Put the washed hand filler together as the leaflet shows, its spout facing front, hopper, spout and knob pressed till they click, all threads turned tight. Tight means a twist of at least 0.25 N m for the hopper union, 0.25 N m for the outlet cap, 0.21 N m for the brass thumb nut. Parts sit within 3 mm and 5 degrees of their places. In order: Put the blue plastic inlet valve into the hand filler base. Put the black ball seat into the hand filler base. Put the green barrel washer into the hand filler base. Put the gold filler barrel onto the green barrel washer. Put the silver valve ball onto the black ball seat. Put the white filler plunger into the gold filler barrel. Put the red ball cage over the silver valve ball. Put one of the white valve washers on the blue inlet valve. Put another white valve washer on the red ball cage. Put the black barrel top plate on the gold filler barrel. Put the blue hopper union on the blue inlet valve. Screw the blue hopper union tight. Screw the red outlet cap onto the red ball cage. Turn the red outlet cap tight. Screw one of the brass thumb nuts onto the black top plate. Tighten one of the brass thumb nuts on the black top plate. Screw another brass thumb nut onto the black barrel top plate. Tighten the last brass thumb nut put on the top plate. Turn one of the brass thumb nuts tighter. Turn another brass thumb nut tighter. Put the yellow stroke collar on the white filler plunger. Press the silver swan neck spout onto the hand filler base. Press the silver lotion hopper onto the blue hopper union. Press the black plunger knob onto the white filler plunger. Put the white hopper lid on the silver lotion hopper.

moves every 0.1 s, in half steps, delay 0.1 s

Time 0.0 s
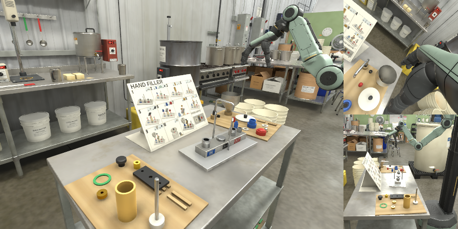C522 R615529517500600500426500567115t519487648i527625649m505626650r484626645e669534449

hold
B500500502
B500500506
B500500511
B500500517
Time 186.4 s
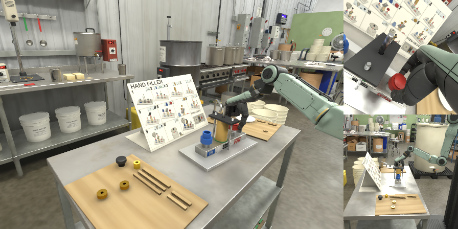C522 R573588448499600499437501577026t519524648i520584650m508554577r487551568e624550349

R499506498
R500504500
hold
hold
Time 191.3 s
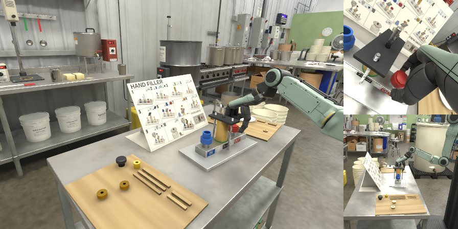C522 R576590446500600500435500576029t521526648i520596651m507552590r487549580e625551346

R442500504i500496499
R438500467t500499500i500499500
R455498443t506507500
R477500460t507512500
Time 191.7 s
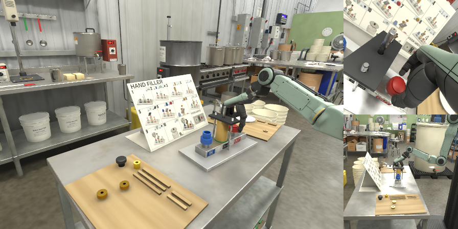C522 R570590448501600499435501576036t514515649i520587650m507552590r487549580e623550350

R495502487
Rt500501500
R501500502
R504500500
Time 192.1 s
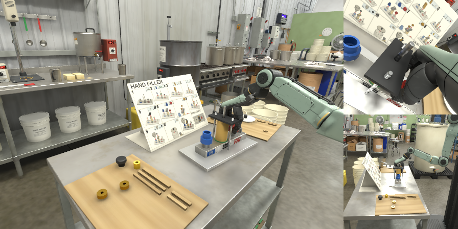C522 R567590443500600500436500576026t521526649i520588650m507552590r487549580e624551346

R535500500500502500500
R565500508
R560500534
R539502554t500499500i499492499
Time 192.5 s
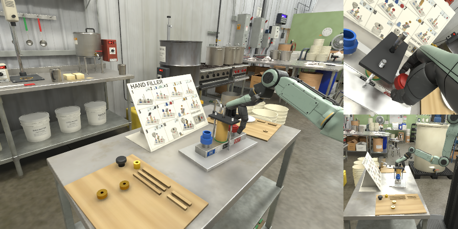C522 R573590444500600500436500577030t520525649i520596651m507552590r487549580e625551345

R487502538i500490499
R440500505500502500500i500497499
R438498467i500499500
R460498445t506507500i500501500
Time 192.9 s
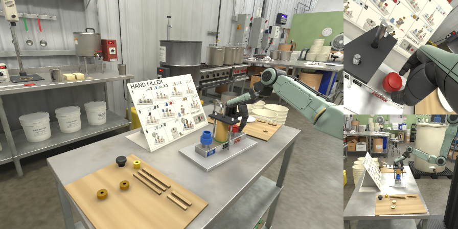C522 R573591451500600499436501577033t514517649i520587650m507552590r487549580e623550351

R510500462t507512500
R557502494t502506500
R562500533t500501500
R540502555t499499500i499492500
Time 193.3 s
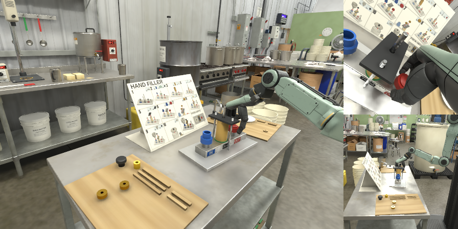C522 R573590444499600500436499577029t521525649i520595650m507552590r487549580e625551344

R487502538i499490500
R442500504t499499500i499497500
R438500467i500499500
R460498445t506507500
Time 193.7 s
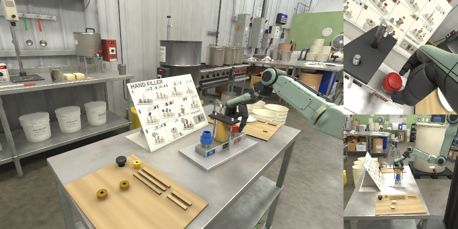C522 R573591451500600499437501577033t514518649i519588650m507552590r487549580e623550351

R510500462t507512500
R557502494t503505500
R562500533t500501500
R540502555t499499500
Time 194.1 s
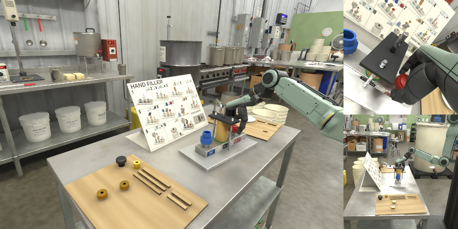C522 R573590444500600500436499577029t521525649i520595651m507552590r487549580e625551344

R487502538i500490499
R442500504i500497499
R438498467i500500499
R460498445t506507500i500501500
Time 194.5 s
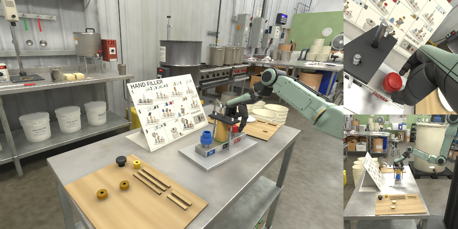C522 R573591451500600499437501577033t514517649i520587650m507552590r487549580e623550351

R510500462t507512499
R557502494t503505499
R562500533t500501500
R540502555t499499500
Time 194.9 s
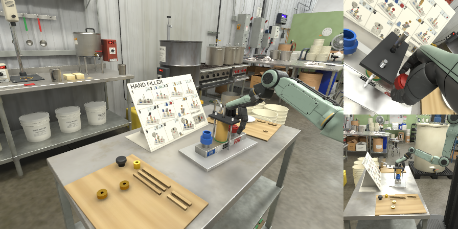C522 R573590444500600500436499577029t521526648i520595651m507552590r487549580e625551344

R487502538t499498500i500490499
R442500504i499497500
R438500467
R460498445t506507500i500501500
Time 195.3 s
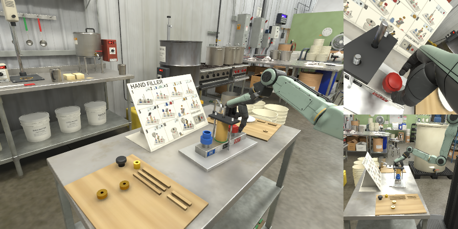C522 R573591451500600499437501577034t514517648i520588650m507552590r487549580e623550351

R511500463t507512500
R557502494t502505500
R562500533t500501500
R540502555i499492499
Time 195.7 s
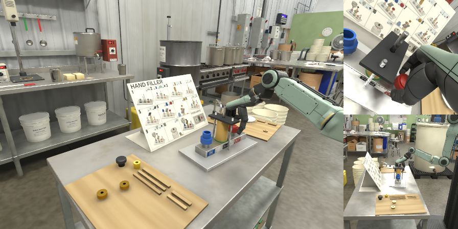C522 R571591443500600500437500577028t520525648i520590650m507552590r487549580e625551344

R487502538t499499500i499490499
R442500504i499497500
R438498467i500499500
R460498445t507507500
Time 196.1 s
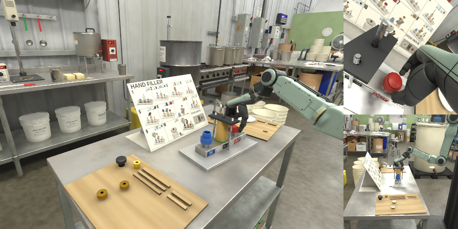C522 R573591451500600499437501577033t513518648i519588650m507552590r487549580e623550351

R509498460t511512500
R554500493i500500501
R559502533t500501500
R547504556499498498500t499499500i499493499
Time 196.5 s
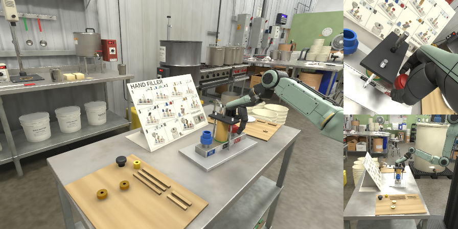C522 R573591444499600500436499577029t521526648i520594651m507552590r487549580e625551344

R516502535499486498500t498498500i499490498
R483498499500472500500i500497499
R470498481500464500500
R472498480500466500500i500501500
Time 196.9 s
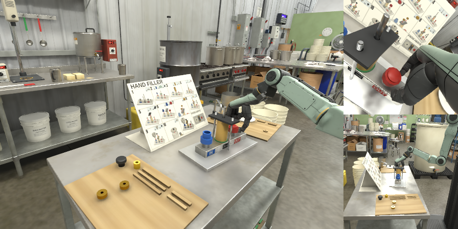C522 R577591450500600499428500569026t520524648i520587649m507552590r487549580e624550351

R484500489500480500500
Rt500501500
Rt501506500i501495500m500500498r500500498
Rt501511499i501491499m501500496r500500496
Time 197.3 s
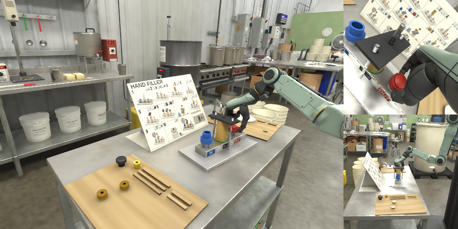C522 R573591447500600500418500557028t519523648i520588649m507552590r487549580e623550353

Rt501515497i501486497
Rt502523495i503479495m500500496r500500496
Rt502525494i503477494m500500496r500500497
Rt503527493i504475494m500500496r500500497
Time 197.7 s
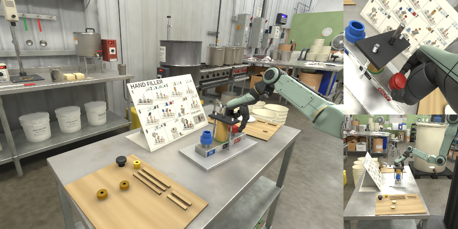C522 R573591447500600500418500557024t519526648i520585649m508552585r487549576e623550353

Rm500500496r500501497
Rm500500496r500501497
Rm500500496r500501497
R499500498500502500500
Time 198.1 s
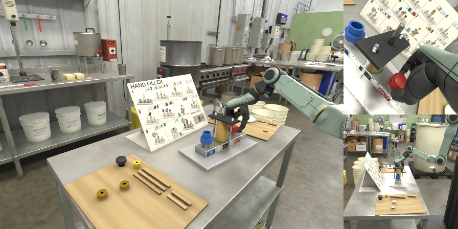C522 R573591447500600500418500557024t519526649i521585650m508552580r487550571e623550353

R499500498500514500500m500501498r500501497
R500500500500528500500
R500500500500536500500
R498500501500536500500
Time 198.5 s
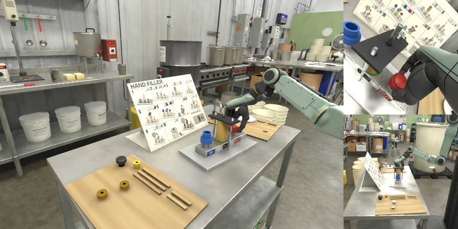C522 R573591447500600500425500566024t517526648i521585650m508553577r487551568e624550351

R500500500500536500500t508527493m500501499r500501500
R501500502502536499500
R501500502502522499500
Rt511528493i501476493
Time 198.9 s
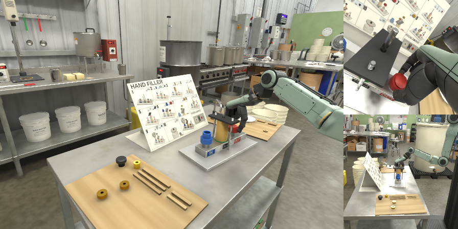C522 R573591447499600500445500583024t514526648i522585650m508554576r487552568e625551346

hold
Rt513528493
R501500502499506498500
R501500502499516498500
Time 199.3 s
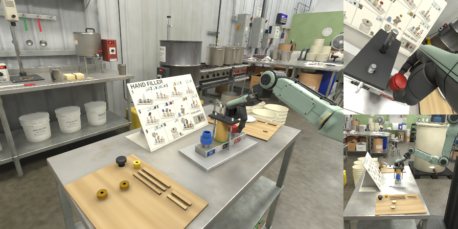C522 R573591447499600500447499585024t514526648i522585650m508554576r487552568e625551346

R501500502500526500500
R501500502500520500500t514528493
hold
hold
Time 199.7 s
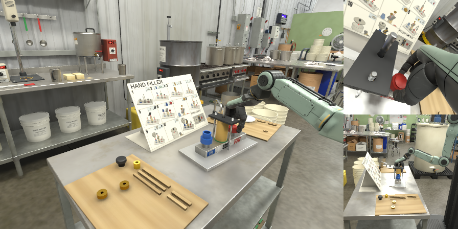C522 R573591447500600500457500590024t514526648i522585650m508554576r487552568e625551345

R501500502500502500500t512522496i501482496
R500500500500500500500t504507499i500494499
Rt500499500i500501500
hold
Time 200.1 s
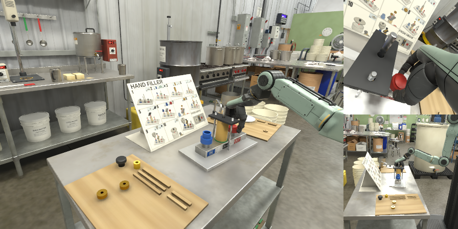C522 R573591447499600500456500590025t514525648i522585650m508554576r487552568e625551345

Rt501500500i500501500
Rt501500500
Rt501498500i500502500
Rt503493500i499507500m500499504r500499503
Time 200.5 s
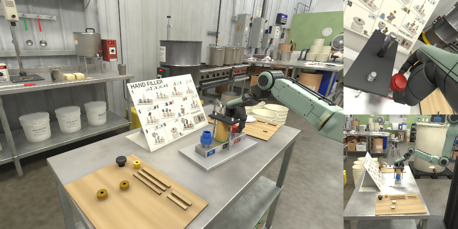C522 R573591447499600500456500590028t513523648i522587650m508554576r487552568e625551345

R500494500t505492500i498509500m500498508r500499506
R500486500500502500500t504496500i498505500m500498509r500499506
R500472500m500500507r500499506
R502464499t501501500i499499500m500500506r500498505
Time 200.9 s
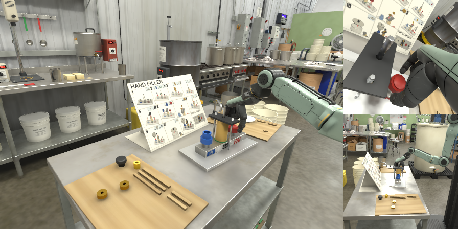C522 R573589447499600500457500590038t518517648i520595650m508552584r487550574e625551345

R500474500r500498505
R500492500
hold
Rt501501500
R500496500i500498500
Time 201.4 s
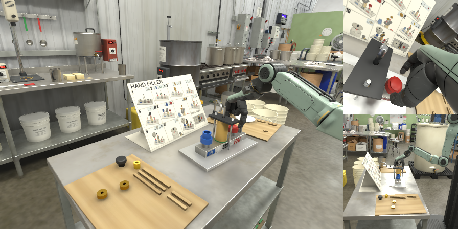C522 R573585447499600500457500590037t519517648i519594650m508552589r487548580e624551346

R500480500t501500500i500499500
R497460499t501507500i501493499m500500499r500500499
R490442494500498500500t500501501i500498500m500500501r500501500
R482428490
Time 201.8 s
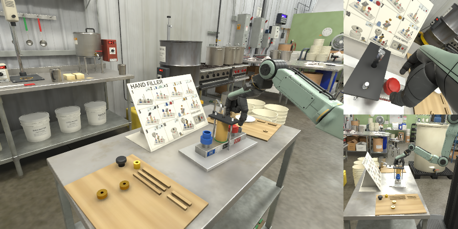C522 R573580447499600500457500590034t520519648i520591650m508552589r487548579e624551347

R475414485500496500500t500509499i501491499m500500499r500500499
R466406478498494501500t500502500i499500500m500501500r500499500
R458408472497494499500i500502500
R449418465499492498500r500500501
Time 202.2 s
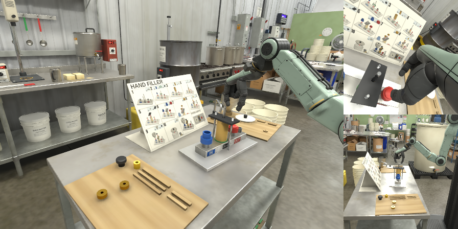C522 R567562444499600501455499589024t520525649i520585649m508552589r487548579e620550354

R436448454499490498500
R424482443497488499500
R420512440498488501500
R420532443498488501500
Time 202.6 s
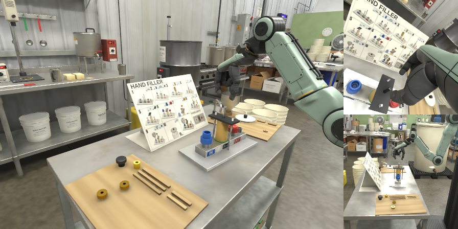C522 R554550434500600500449500586031t520522649i520590650m508553590r487548580e613548358

R421542445498488501500
R419542446498490501500
R417542447499490503500
R418542448501490502500
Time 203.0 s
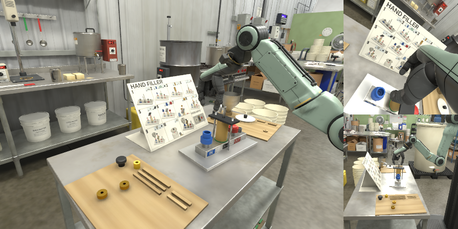C522 R536558421500600500442501581031t520522649i520590650m508553590r487548580e611549353

R418542448501490502500
R417542449499490503500
R417542449498490501500
R418542448498490501500
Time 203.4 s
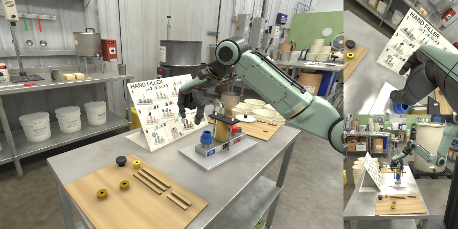C522 R518567410500600500436500577031t520522649i520590650m508553590r487548580e608548351

R417542447499490503500
R419542446501492502500
R422542444501492502500
R423542441499492503500
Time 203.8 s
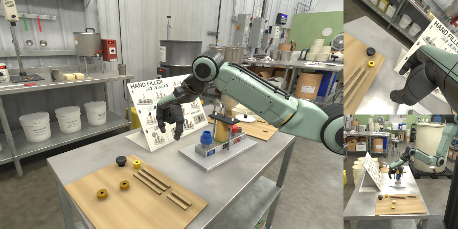C522 R500577398501600500431501572031t520522649i520590650m508553590r487548580e600547350

R423542441499492503500
R425542440499494503500
R427542436499494503500
R432542436499492503500
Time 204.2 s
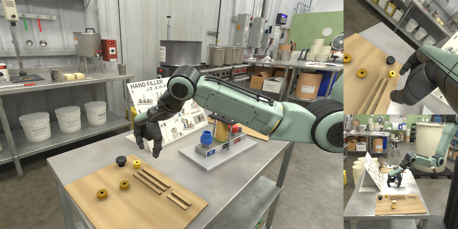C522 R483586384501600500427501568031t520522649i520590650m508553590r487548580e591544348

R442542441
R455540452499496503500
R471538471
R485534486
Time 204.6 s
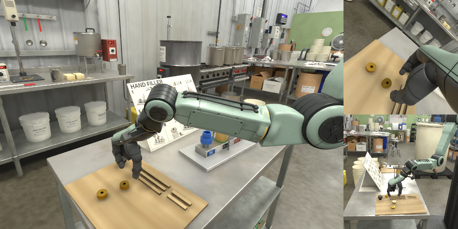C522 R471595371500600500424500565031t520522649i520590650m508553590r487548580e582540345

R495522496500498500500
hold
hold
R501514502499502503500t500504500i500499500
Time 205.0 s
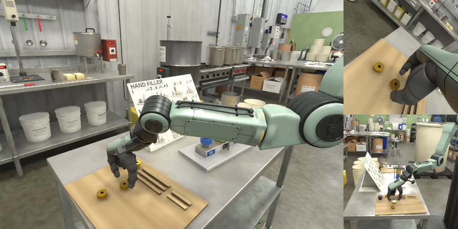C522 R469600369501600500423500564031t520522649i520590650m508553590r487548580e580539345

R501526502t500507500i500496500
R501526502t500507499
R498518501t500506499i500496500
R500510500t500504500i500496500
